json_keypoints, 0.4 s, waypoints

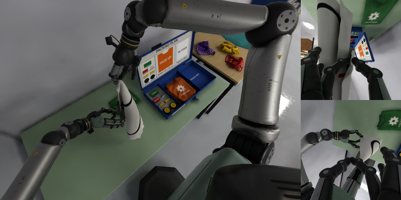R 553 -69 638, 4 45 -89, 27 -87 -42, 0, tips 0 -9 145, 23 78 145, 0 3 148, -23 77 145. L 593 -3 362, 9 -82 -56, 99 5 10, 0, tips 0 11 146, 23 -78 145, 0 -7 148, -23 -77 145. Base. Camera 216 70 1053, 38 -36 -85, -66 -75 3
{"right": {"points": [547.2, -122.9, 745.4, 549.9, -60.2, 642.6, 555.2, -77.5, 634.1], "thumb": [0.0, -8.7, 144.8], "index": [23.0, 77.9, 144.7], "middle": [0.0, 3.3, 147.9], "ring": [-23.0, 77.1, 144.9]}, "left": {"points": [581.8, 95.9, 428.9, 603.1, -2.4, 362.6, 583.2, -3.3, 360.7], "thumb": [0.0, 10.9, 146.2], "index": [23.0, -78.0, 145.2], "middle": [0.0, -6.6, 148.2], "ring": [-23.0, -77.4, 145.1]}, "base": [0.0, 0.0, 0.000]}

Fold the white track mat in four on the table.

{"right": {"points": [546.7, -121.6, 745.8, 549.4, -59.0, 643.0, 554.7, -76.3, 634.6], "thumb": [0.0, 7.4, 136.9], "index": [23.0, 78.2, 144.7], "middle": [0.0, -23.4, 131.8], "ring": [-23.0, 77.2, 144.9]}, "left": {"points": [583.0, 135.0, 440.1, 604.1, 36.6, 374.0, 584.3, 35.7, 372.1], "thumb": [0.0, -8.9, 136.3], "index": [23.0, -77.8, 145.3], "middle": [0.0, 22.0, 131.4], "ring": [-23.0, -77.9, 145.1]}}
